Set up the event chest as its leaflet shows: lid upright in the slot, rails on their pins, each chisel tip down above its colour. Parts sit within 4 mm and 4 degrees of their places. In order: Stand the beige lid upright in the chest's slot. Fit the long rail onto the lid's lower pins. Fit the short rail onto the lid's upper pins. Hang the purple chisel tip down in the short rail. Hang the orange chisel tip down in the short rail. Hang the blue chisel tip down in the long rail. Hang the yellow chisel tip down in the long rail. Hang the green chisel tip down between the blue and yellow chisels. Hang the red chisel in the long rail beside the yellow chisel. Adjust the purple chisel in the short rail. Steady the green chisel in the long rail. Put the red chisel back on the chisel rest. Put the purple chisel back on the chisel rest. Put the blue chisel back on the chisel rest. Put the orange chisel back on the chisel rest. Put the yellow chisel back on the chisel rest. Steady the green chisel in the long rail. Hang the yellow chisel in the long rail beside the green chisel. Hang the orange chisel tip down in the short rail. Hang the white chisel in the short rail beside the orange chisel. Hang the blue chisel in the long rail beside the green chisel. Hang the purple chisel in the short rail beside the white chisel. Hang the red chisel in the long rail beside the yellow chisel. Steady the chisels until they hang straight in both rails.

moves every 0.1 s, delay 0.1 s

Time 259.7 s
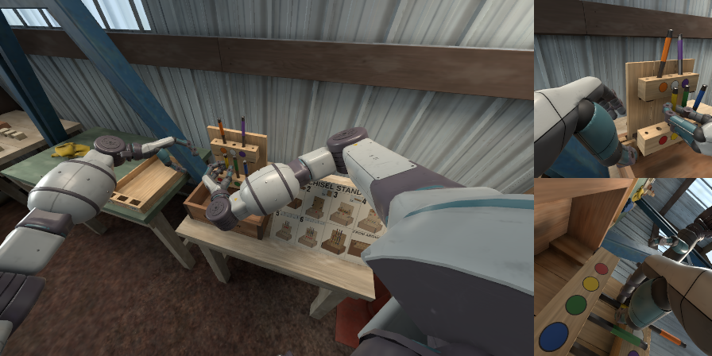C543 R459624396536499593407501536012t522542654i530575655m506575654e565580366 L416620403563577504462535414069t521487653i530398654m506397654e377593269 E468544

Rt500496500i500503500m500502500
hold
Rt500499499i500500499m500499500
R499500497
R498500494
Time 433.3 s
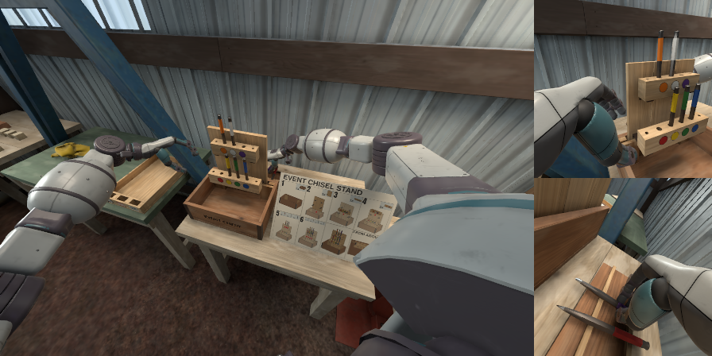C543 R503674450487599505408486538007t521544653i529572654m505571655e594578358 L416619403563577504462535414069t521487653i530398654m506397654e377593269 E468544

R501472499502499500500t500509498e513481501
R502458499504498501500t500508498i500495499m500494498e519475499
R502450496505497500500i499496499m500495498
R503440496507497500500t500508498
R503437494508497500500i500497499
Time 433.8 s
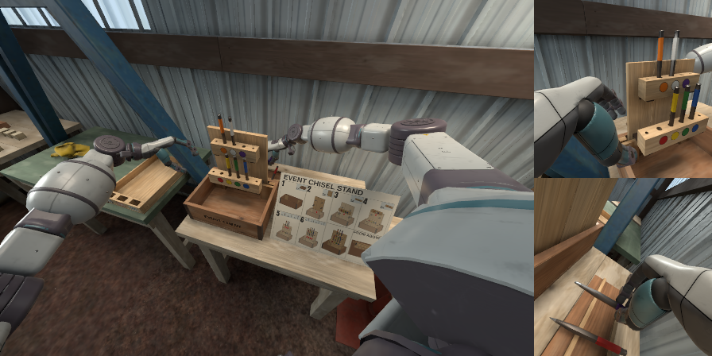C543 R504655449487598512407484534008t522543653i530572654m506571655e602567357 L416619403563577504462535414069t521487653i530398654m506397654e377593269 E468544

R503437493509497500500e526470490
R502435493510497499500e524470490
R500434493510497499500t499507498e522472489
R500438491510497498500e520477489
R499437490511498498500e519479489
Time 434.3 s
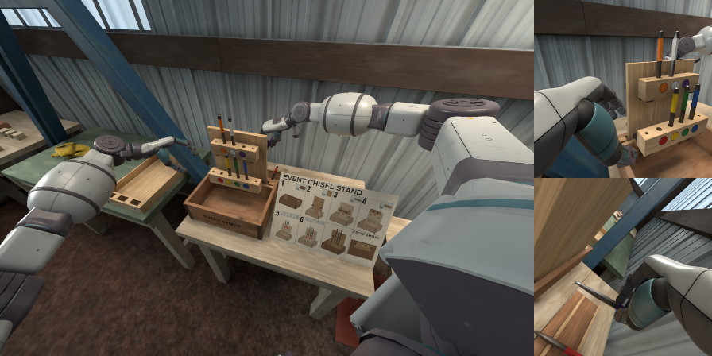C543 R505624447487595528406480526008t522543654i530572655m506570655e615553353 L416620403563577504462535414069t521487653i530398654m506397654e377593269 E468544

R499435490512498498500e518481489
R497436488512498498500e516484489
R496437488513498497500e513486490
R493436487514499497500e511486491
R492439484515499496500
